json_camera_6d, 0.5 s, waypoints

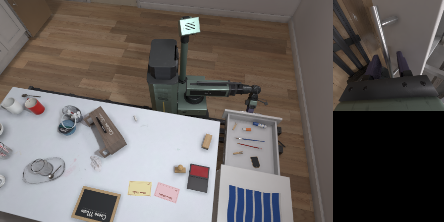R 649 11 1596, -14 95 27, -17 25 -95, 40. Base. Camera 1426, -3 -51 -86
{"arm": {"position": [0.649, 0.011, 1.596], "rotation": [0.976, 0.176, -0.125, -0.167, 0.250, -0.954], "gripper": 0.040}, "base": [0.000, 0.000, 0.000]}

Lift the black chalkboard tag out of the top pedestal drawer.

{"arm": {"position": [0.651, -0.010, 1.594], "rotation": [0.978, 0.165, -0.130, -0.156, 0.152, -0.976], "gripper": 0.040}, "base": [0.000, 0.000, 0.000]}
